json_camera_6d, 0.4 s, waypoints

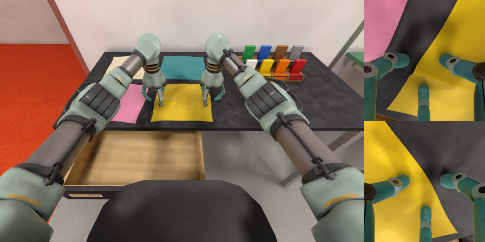R 125 -104 731, 0 66 75, 51 65 -57, 52, tips 0 -31 147, 29 16 146, -32 21 147. L -115 -103 730, 0 66 75, 50 -65 57, 51, tips 0 32 147, 27 -16 147, -31 -19 147. Base. Head 0 49. Camera 1298, 0 -66 -75
{"right": {"position": [0.125, -0.104, 0.731], "rotation": [0.863, -0.378, 0.336, 0.505, 0.649, -0.569], "gripper": 0.052, "thumb": [0.000, -0.031, 0.147], "index": [0.029, 0.016, 0.146], "middle": [-0.032, 0.021, 0.147]}, "left": {"position": [-0.115, -0.103, 0.730], "rotation": [-0.864, -0.378, 0.333, 0.503, -0.652, 0.567], "gripper": 0.051, "thumb": [0.000, 0.032, 0.147], "index": [0.027, -0.016, 0.147], "middle": [-0.031, -0.019, 0.147]}, "base": [0.000, 0.000, 0.000], "head": [0.001, 0.849]}

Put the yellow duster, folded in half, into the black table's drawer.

{"right": {"position": [0.120, -0.103, 0.733], "rotation": [0.869, -0.372, 0.325, 0.494, 0.655, -0.572], "gripper": 0.039, "thumb": [0.000, -0.023, 0.147], "index": [0.022, 0.013, 0.146], "middle": [-0.028, 0.016, 0.147]}, "left": {"position": [-0.110, -0.101, 0.731], "rotation": [-0.864, -0.378, 0.332, 0.503, -0.651, 0.569], "gripper": 0.034, "thumb": [0.000, 0.022, 0.147], "index": [0.020, -0.011, 0.147], "middle": [-0.024, -0.014, 0.147]}, "base": [0.000, 0.000, 0.000], "head": [0.001, 0.849]}
